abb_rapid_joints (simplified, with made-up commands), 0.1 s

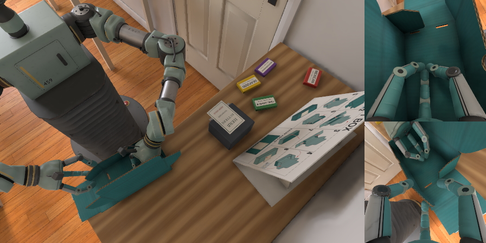R joints 78 55 -71 121 -110 63 -54, 496 -111 71, 35 66 -67, 34 -75 -57, 57, tips 0 -36 146, 32 18 147, -32 18 147. L joints 87 28 -86 80 -89 72 -142, 578 14 15, 3 -62 -79, -98 -16 9, 0, tips 0 10 145, 9 -3 146, -2 -2 142. Torso joints 204. Base. Camera 854 57 804, -37 23 -90, 65 76 -7
T_ROB_R: MoveAbsJ [78.5,54.8,-70.6,120.8,-110.1,63.2,-54.5], v10, fine, tool0;
T_ROB_R: g_MoveTo 57.0;
T_ROB_R: Set_thumb [0.0,-36.4,146.2];
T_ROB_R: Set_index [31.6,18.3,146.7];
T_ROB_R: Set_middle [-31.9,17.9,146.5];
T_ROB_L: MoveAbsJ [87.0,28.0,-86.3,80.3,-89.0,72.1,-142.4], v10, fine, tool0;
T_ROB_L: g_MoveTo 0.0;
T_ROB_L: Set_thumb [0.0,10.3,145.4];
T_ROB_L: Set_index [9.2,-3.3,145.8];
T_ROB_L: Set_middle [-2.1,-2.5,142.4];
Set_torso [204.1];
Set_base [0.0,0.0,0.0];

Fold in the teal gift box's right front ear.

T_ROB_R: MoveAbsJ [83.1,47.4,-74.2,113.9,-111.2,66.6,-66.5], v300, fine, tool0;
T_ROB_R: g_MoveTo 56.4;
T_ROB_R: Set_thumb [0.0,-36.5,146.2];
T_ROB_R: Set_index [31.3,18.2,146.7];
T_ROB_R: Set_middle [-31.2,17.8,146.4];
T_ROB_L: MoveAbsJ [85.8,27.8,-86.9,79.7,-89.7,71.4,-142.5], v150, fine, tool0;
T_ROB_L: Set_thumb [0.0,4.4,143.4];
T_ROB_L: Set_index [1.6,-0.8,141.9];
T_ROB_L: Set_middle [-3.1,-1.5,142.6];
